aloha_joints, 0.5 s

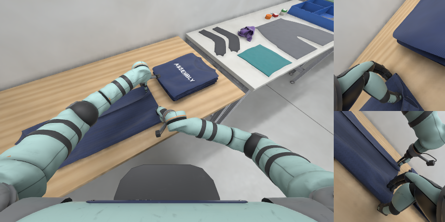R joints 39 23 -61 109 30 -85 77, 416 30 816, 12 6 -99, 88 45 13, 44, tips 12 11 104, 18 67 105, 3 68 105. L joints 59 21 -46 60 49 -91 97, 626 137 815, -9 -5 -100, -89 -45 10, 44, tips 13 -11 105, 17 -67 105, 4 -67 105. Torso joints 263. Base. Head 0 53. Camera 118 0 1375, 52 0 -85, 0 -100 0
[1.031, 0.365, -0.808, 1.045, 0.853, -1.586, 1.702, 0.54, 0.013, -0.011, 0.105, 0.017, -0.067, 0.105, 0.004, -0.067, 0.105, 0.686, 0.400, -1.070, 1.902, 0.528, -1.479, 1.351, 0.54, 0.012, 0.011, 0.104, 0.018, 0.067, 0.105, 0.003, 0.068, 0.105, 0.263, 0.000, 0.000, 0.000, 0.000, 0.920]

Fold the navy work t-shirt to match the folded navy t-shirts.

[1.033, 0.362, -0.808, 1.035, 0.856, -1.580, 1.695, 0.36, 0.013, -0.018, 0.105, 0.017, -0.060, 0.105, 0.004, -0.058, 0.105, 0.681, 0.401, -1.076, 1.895, 0.511, -1.464, 1.351, 0.26, 0.013, 0.016, 0.104, 0.018, 0.059, 0.106, 0.003, 0.059, 0.105, 0.263, 0.000, 0.000, 0.000, 0.000, 0.920]
